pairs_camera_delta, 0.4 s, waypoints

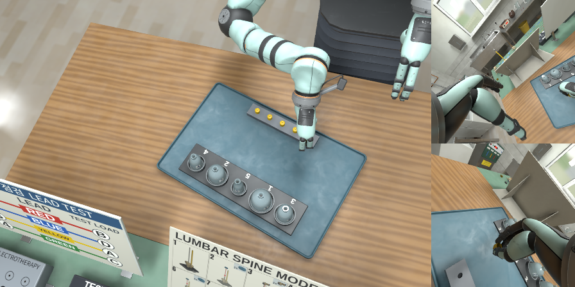R 224 -7 1079, 11 41 91, -18 90 -39, 6, tips 13 30 104, 20 49 105, 5 48 105. L 334 -130 780, 11 42 90, 26 -89 38, 81, tips 13 10 103, 18 -89 104, 3 -90 105. Camera 1103, -11 -41 -90

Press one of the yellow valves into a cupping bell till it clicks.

R: position x=-43 y=+104 z=-54 rotation rx=-0.2 ry=+0.0 rz=+0.1 grip=-6 thumb thumb_x=+1 thumb_y=+13 thumb_z=-4 index index_x=-1 index_y=-7 index_z=-2 middle middle_x=+0 middle_y=-7 middle_z=-3 | L: position x=+0 y=+0 z=+0
